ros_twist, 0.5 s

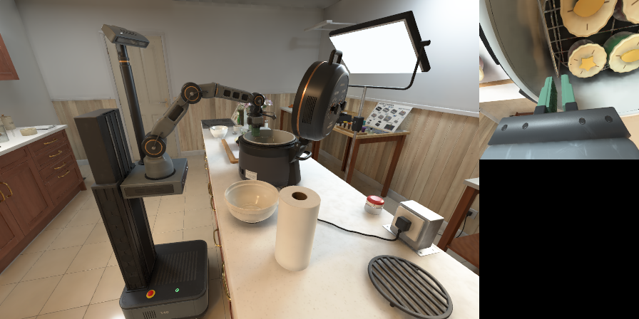R 594 78 228, -1 3 -100, 7 -100 -3, 12. Base. Camera 355 -1008 545, 12 91 -40, 99 -14 -1

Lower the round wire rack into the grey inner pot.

twist: {linear: {x: -0.014, y: -0.008, z: 0.160}, angular: {x: 0.00, y: 0.00, z: 0.00}}
gripper: {position: 0.052}
cmd_vel: {linear: {x: 0.000, y: 0.000}, angular: {z: 0.000}}
